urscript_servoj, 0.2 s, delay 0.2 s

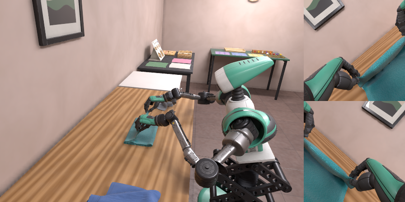R joints 69 49 -48 119 28 -58 46, 637 -115 899, 48 15 -86, 83 24 51, 0, tips 15 38 125, 24 53 126, 9 53 127, -11 43 56, -22 42 51. L joints 69 53 -49 123 24 -64 53, 626 139 901, 50 -8 -86, -85 16 -50, 0, tips 16 -39 125, 26 -51 126, 8 -51 126, -10 -43 56, -22 -42 51. Torso joints 121. Base. Camera 346 1211 1540, 18 -90 -39, -98 -21 3
servoj([1.1974, 0.8633, -0.8328, 2.0721, 0.4949, -1.0152, 0.8024]) # right
rq_move(255) # right
set_thumb([0.015, 0.038, 0.125]) # right
set_index([0.024, 0.053, 0.126]) # right
set_middle([0.009, 0.053, 0.127]) # right
set_ring([-0.011, 0.043, 0.056]) # right
set_little([-0.022, 0.042, 0.051]) # right
servoj([1.2061, 0.9195, -0.8497, 2.1429, 0.4260, -1.1192, 0.9174]) # left
rq_move(255) # left
set_thumb([0.016, -0.039, 0.125]) # left
set_index([0.026, -0.051, 0.126]) # left
set_middle([0.008, -0.051, 0.126]) # left
set_ring([-0.010, -0.043, 0.056]) # left
set_little([-0.022, -0.042, 0.051]) # left
set_torso([0.121])
set_base([0.000, 0.000, 0.0000])

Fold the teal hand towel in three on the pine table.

servoj([1.0853, 0.9294, -0.8163, 2.1623, 0.3892, -0.9433, 0.8764]) # right
set_thumb([0.017, 0.061, 0.115]) # right
set_index([0.021, 0.040, 0.121]) # right
set_middle([0.005, 0.040, 0.120]) # right
set_little([-0.022, 0.041, 0.051]) # right
servoj([1.1031, 0.9842, -0.8468, 2.2335, 0.3155, -1.0581, 0.9927]) # left
set_thumb([0.017, -0.061, 0.116]) # left
set_index([0.021, -0.039, 0.121]) # left
set_middle([0.006, -0.041, 0.120]) # left
